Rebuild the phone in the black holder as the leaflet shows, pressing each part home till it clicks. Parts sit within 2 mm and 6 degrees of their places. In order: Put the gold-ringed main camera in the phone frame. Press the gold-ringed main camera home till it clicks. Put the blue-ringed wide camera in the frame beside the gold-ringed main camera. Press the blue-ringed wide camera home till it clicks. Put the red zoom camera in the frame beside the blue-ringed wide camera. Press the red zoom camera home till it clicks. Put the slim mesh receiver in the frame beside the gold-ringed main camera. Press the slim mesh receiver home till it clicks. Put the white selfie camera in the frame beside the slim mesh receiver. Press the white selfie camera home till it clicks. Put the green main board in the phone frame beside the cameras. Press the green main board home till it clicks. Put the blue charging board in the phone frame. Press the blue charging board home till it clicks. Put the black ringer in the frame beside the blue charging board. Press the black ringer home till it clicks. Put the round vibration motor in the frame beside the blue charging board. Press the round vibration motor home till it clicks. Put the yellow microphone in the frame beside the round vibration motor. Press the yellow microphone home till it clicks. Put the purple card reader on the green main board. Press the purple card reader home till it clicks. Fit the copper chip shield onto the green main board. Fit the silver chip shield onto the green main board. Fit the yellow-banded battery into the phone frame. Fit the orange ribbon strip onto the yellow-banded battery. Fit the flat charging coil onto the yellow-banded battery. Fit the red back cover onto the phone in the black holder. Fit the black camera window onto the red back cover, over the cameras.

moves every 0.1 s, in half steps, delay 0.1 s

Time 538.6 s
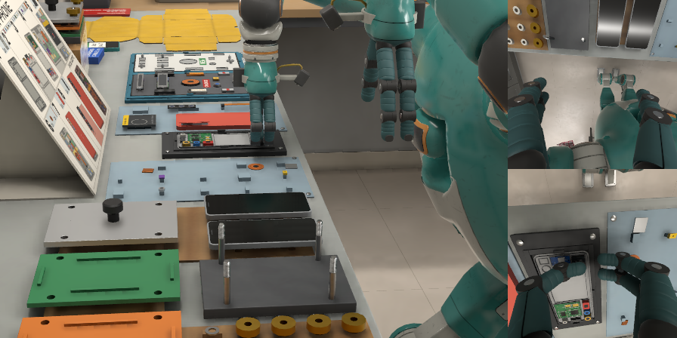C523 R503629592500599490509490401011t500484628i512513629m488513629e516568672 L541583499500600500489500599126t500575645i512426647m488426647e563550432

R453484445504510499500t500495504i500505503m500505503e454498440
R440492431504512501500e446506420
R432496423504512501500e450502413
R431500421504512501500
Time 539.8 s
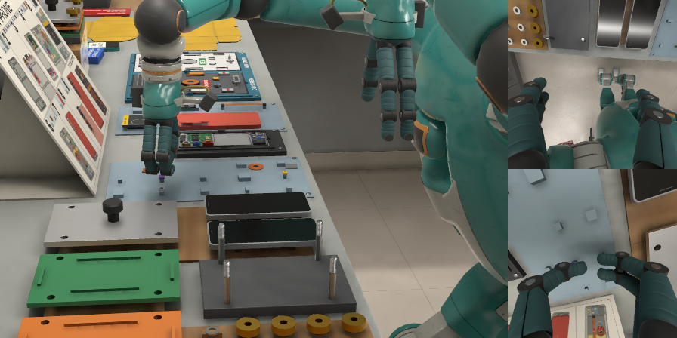C523 R466624549500600499485499401012t500484629i512514631m488514630e496570618 L541583499500600500489500599126t500575645i512426647m488426647e563551432

R489502488500502502500
R495502495
R498502498
hold
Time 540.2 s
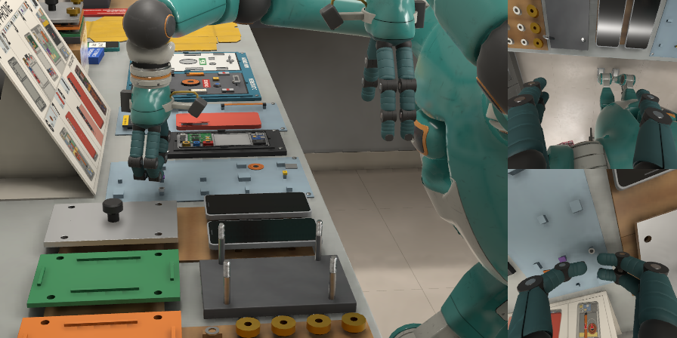C523 R463625545499600500483500401012t500484629i512514631m488514630e496570613 L541583499500600500489500599126t500575645i512426647m488426647e563551432

hold
hold
R506512499e501498504
R510524500
R506524501 L500500500
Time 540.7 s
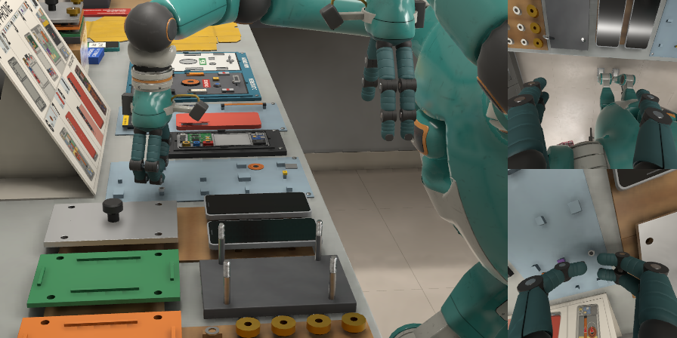C523 R464627545499600500483499401012t500484629i512514631m488514630e496570613 L541583499500600500489500599126t500575645i512426647m488426647e563551432

R502520500
R500512498
R500508500
R500506500
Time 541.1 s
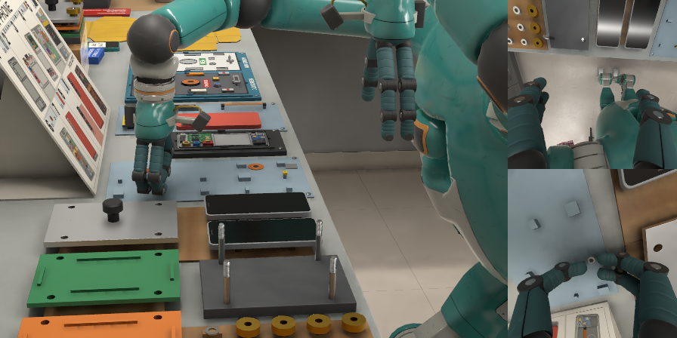C523 R464630545499600500483499401012t500484629i512514631m488514630e496572614 L541583499500600500489500599126t500575645i512426647m488426647e563551432

hold
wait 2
Rt500506500i500495500m500496500
hold
Ri500495500m500495500
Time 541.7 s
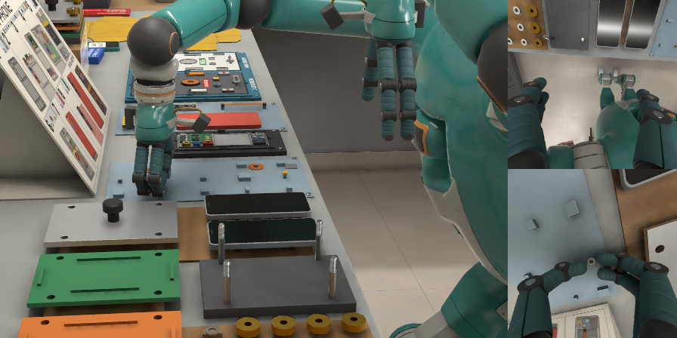C523 R464631545499600500483499401011t500485629i512514631m488513630e496572614 L541583499500600500489500599126t500575645i512426647m488426647e563550432

Rt500504500i500495500m500495500
Rt500499500i500499500m500495500
Ri500500499m500495500
Rt500501498i500498498m500500499
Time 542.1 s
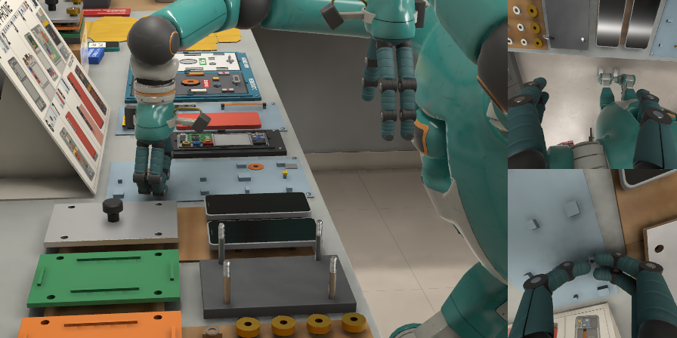C523 R464631545499600499483499401002t500489630i512510632m488507630e496572614 L541583499500600500489500599126t500575645i512426647m488426647e563550432

Rt500503499i500497499m500501500
Rt500503499
Ri500497499
hold
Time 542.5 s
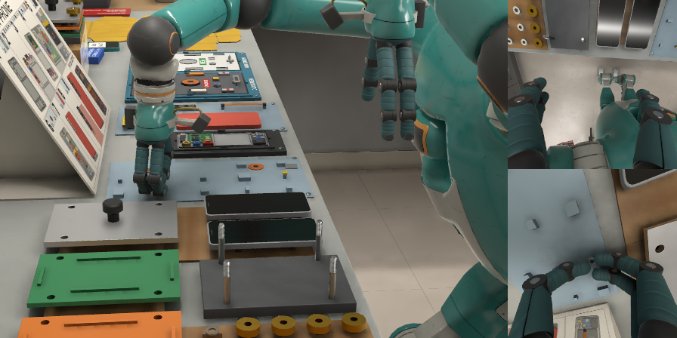C523 R464631545499600500483499401002t500489630i512510631m488507630e496572614 L541583499500600500489500599126t500575645i512426647m488426647e563550432

hold
R500490502
R503480505500504500500
R513472522500516500500
